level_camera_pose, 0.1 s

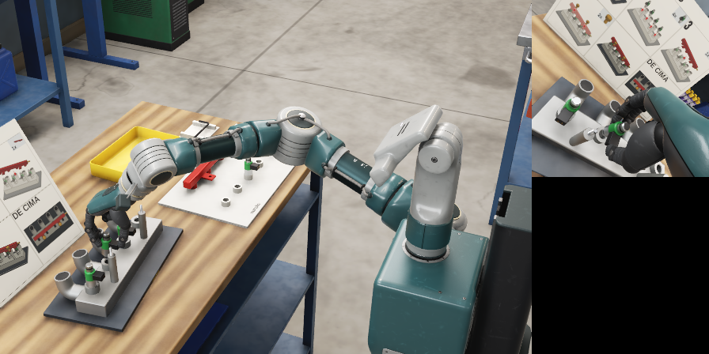R -307 937 1222, 1 100 2, -96 0 27, 29, tips 15 24 124, 24 68 125, 6 68 126, -10 43 56, -22 42 51. Base. Camera 1053, 0 54 84, 100 -1 0
R423734556501600502404500527029t500500500i500500500m500500500r500500500l500500500 B500500500

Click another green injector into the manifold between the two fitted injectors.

R423737556505600503404504527014t505540483i496479492m499477489
